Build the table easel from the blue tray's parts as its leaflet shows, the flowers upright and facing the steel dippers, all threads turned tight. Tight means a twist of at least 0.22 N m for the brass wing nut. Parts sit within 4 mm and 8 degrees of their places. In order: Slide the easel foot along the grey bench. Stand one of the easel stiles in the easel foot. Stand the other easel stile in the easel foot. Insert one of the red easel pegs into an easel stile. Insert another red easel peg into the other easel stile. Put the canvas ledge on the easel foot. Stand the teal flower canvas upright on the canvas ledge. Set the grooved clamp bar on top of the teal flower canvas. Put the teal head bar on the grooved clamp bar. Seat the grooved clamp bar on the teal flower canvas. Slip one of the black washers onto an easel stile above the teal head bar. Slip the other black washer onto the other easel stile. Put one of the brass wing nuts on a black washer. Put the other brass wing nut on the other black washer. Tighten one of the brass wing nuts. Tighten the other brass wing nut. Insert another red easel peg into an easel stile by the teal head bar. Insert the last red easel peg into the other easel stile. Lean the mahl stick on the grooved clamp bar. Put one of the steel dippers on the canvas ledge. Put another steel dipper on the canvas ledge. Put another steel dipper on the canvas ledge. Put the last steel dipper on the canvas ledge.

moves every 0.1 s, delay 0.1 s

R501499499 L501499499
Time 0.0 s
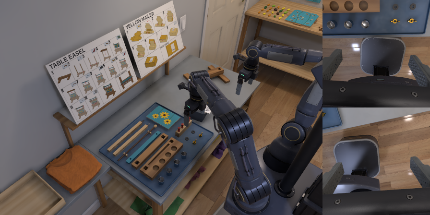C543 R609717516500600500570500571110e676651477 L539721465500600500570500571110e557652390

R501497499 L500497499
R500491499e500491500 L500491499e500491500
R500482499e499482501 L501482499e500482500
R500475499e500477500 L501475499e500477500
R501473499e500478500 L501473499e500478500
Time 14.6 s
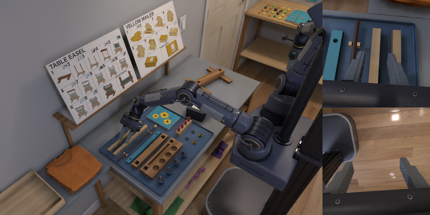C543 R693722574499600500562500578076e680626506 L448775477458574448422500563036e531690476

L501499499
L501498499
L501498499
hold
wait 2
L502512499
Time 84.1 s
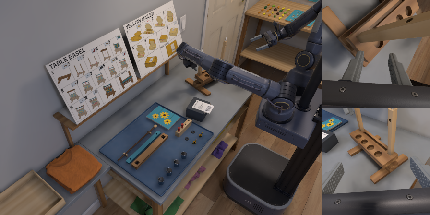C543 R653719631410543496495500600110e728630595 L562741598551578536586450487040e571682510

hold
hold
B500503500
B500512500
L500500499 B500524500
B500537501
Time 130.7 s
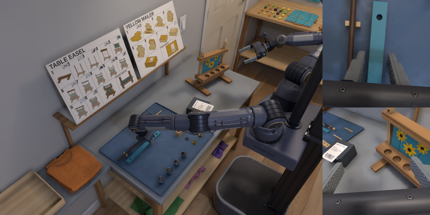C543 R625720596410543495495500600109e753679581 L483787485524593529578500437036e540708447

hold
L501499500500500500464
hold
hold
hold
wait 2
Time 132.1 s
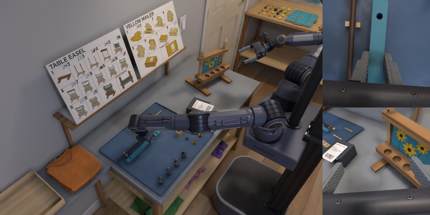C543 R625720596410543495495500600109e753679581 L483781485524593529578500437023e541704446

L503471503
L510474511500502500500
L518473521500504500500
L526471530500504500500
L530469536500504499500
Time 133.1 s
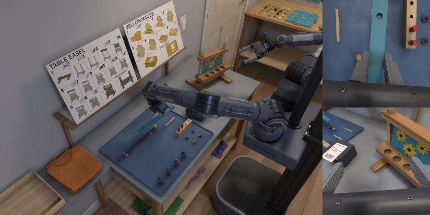C543 R625720596410543495495500600109e753679581 L504753512525593525572499431023e547677447

L520483522
L524480525502501500500
L529476530502502499500
L528478526
L521484519501501499500
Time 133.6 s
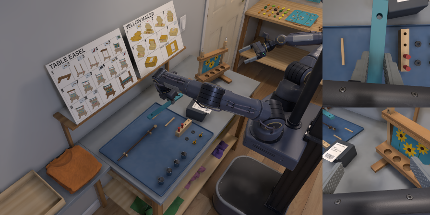C543 R625720596410543495495500600109e753679581 L517743525526593526571500429023e550669451

L511492509
hold
L500499499
hold
hold
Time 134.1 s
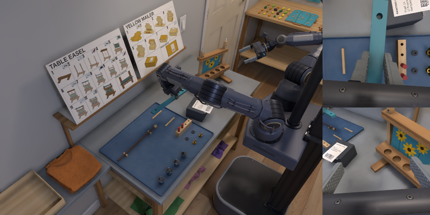C543 R625720596410543495495500600109e753679581 L520741528527593527570500429023e550668451

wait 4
B500497500
B500489500
B500476500
L502499501 B501464501
B501453501
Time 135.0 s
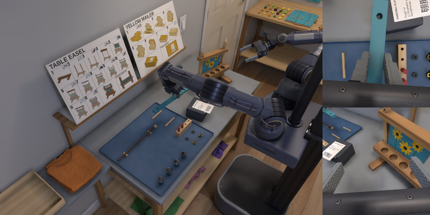C543 R630720603410543496495500600109e758679588 L525741534527592527571500429023e556668458

B501444500
B500437500
B500435501
L501499499500500501500 B501433501
B501434501
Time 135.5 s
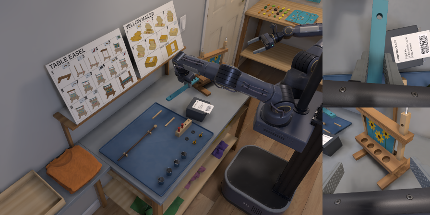C543 R650720628410543495495500600109e778679613 L545741559526593527571501429023e576668483

B501438500
B501445500
B501455500
B500467501
B500479501
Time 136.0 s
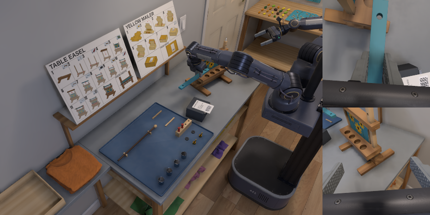C543 R666720650410542495495500600109e793678635 L561741581526593526571501429023e592668504

B500489500
hold
hold
hold
hold
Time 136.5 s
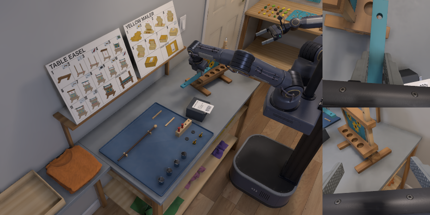C543 R668720651410543495494500600109e795679637 L562741582526593527571501429023e594668506

R490499494500497500500 L507493506500501500500
R479499487500494500500 L514487512501502500500
R470500483500491500500 L524479521501503499500
R469500482500491500500 L532474526501504499500
R473499484500492500500 L536470530500504500500
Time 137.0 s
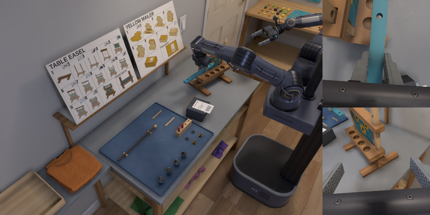C543 R656720646411543485483500599109e784676648 L571734590528592527568501427023e596664509

R481498488500494500500 L536470531500504500500
R490499493 L535469533500503500500
R497499497 L533469534499503500500
R500499499501500500500 L532469536
R501499499 L530470537500502501500
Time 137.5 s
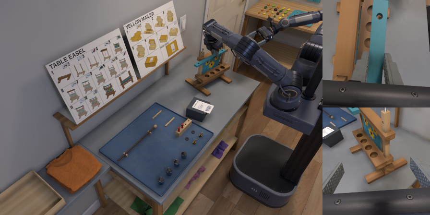C543 R651720643412543480478500598109e778675653 L589718608529593524564500423023e600657521

L526473537500502500500
L524475536
L517483528500501500500
L512489520e502504518
L506494510501500500500
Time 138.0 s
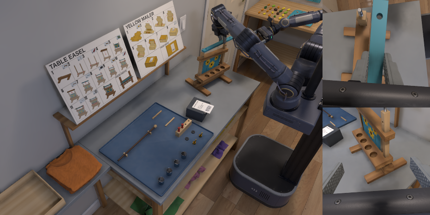C543 R651720643412543480478500598109e778675653 L600707625529593523562500421023e604657535

L502498502
hold
hold
L495500506
L489501513500500501500
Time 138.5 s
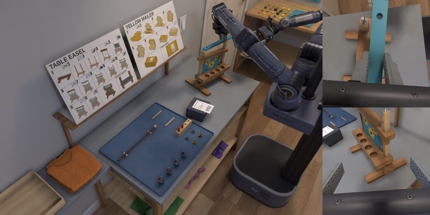C543 R651720642412543480478500598109e778675653 L600707626529593524562501422023e603658537

L489503513
L492505509
L496507504
L499507500
L500505498501500500500
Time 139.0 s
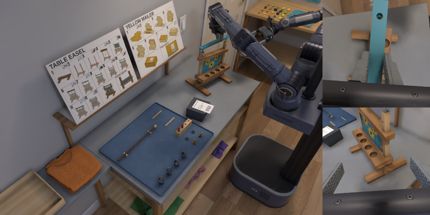C543 R651720643412543480478500598109e778675653 L596710631528593524562501422023e603662543

hold
hold
hold
L500505499
L500510499
L500512499
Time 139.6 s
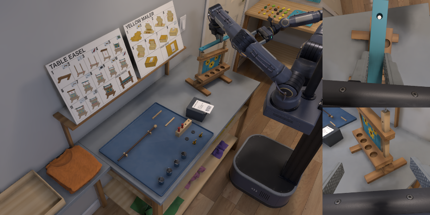C543 R651720643412543480478500598109e778675653 L596712631529593524562501422023e602662542

L500510499500500500515
L500506499
hold
hold
hold
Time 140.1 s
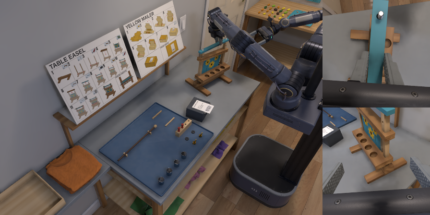C543 R651720643412543480478500598109e778675653 L596716631529593524562501422037e601663542

hold
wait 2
L497487495
L493475492500500500497
L494473490502497501500
L499481490503494500500
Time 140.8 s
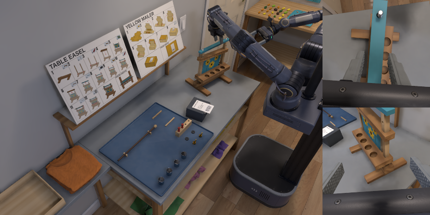C543 R651720643412543480478500598109e778675653 L594709630528593524562502422038e603661540

L504485486505489500500
L509487483507485501500
L512489479508482502500
L513493478507481502500
L512497478506481502500
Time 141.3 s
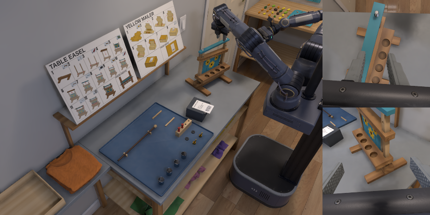C543 R651720642412543480478500598109e778675653 L597703622518590540579511440035e608648520

R500497497500500499460 L511499479505481503500
R501487487503500496460 L508501480504481504500
R502477475506500493460 L507502480504481504500
R501473468509501492500 L505503481504483504500
R498473467509503492460 L502504484503485504500
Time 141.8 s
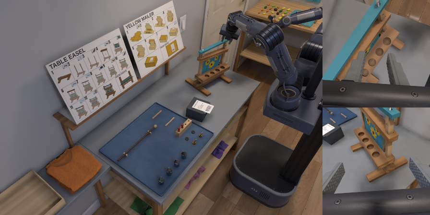C543 R651713636415550483478496598093e775658643 L602703612497586551594520472035e623637506

R494474468510503491464e481449449 L500506485502485505500
R489477468509503490500e477457454 L498509484503483505500
R486481471508503491500e474468466 L496512484503482506500
R484486475506502492500e473475476 L492514484504481506500
R478490478504501490500 L488517485505480506500
